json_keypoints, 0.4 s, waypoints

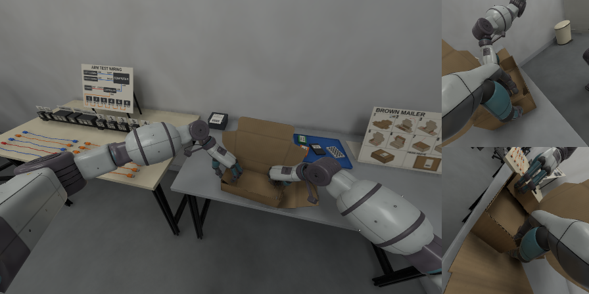R 709 -129 26, 34 -6 -94, 24 97 3, 0, tips 22 46 153, 30 65 154, 6 64 153. L 655 103 69, -1 -10 -99, 11 99 -10, 37, tips 22 -32 152, 30 -88 154, 6 -91 154. Base. Camera 201 20 656, 73 18 -66, 24 -97 0
{"right": {"points": [667.8, -122.5, 138.4, 706.2, -138.9, 25.5, 711.1, -119.6, 26.1], "thumb": [22.0, 46.3, 153.4], "index": [29.6, 64.5, 154.1], "middle": [6.1, 63.9, 153.1]}, "left": {"points": [656.2, 115.6, 188.1, 657.8, 131.6, 65.8, 651.6, 75.1, 71.7], "thumb": [21.7, -32.0, 152.4], "index": [29.8, -88.0, 154.0], "middle": [6.0, -91.1, 154.0]}, "base": [0.0, 0.0, 0.000]}

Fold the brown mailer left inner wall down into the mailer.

{"right": {"points": [668.6, -122.3, 124.0, 706.0, -139.8, 10.8, 710.9, -119.9, 11.2], "thumb": [23.0, 63.7, 147.6], "index": [29.3, 54.8, 150.4], "middle": [6.6, 62.3, 151.7]}, "left": {"points": [652.7, 120.6, 184.4, 651.6, 137.4, 62.1, 652.6, 79.6, 67.9], "thumb": [21.9, -32.5, 152.2], "index": [29.8, -88.9, 153.5], "middle": [6.0, -92.4, 154.0]}}
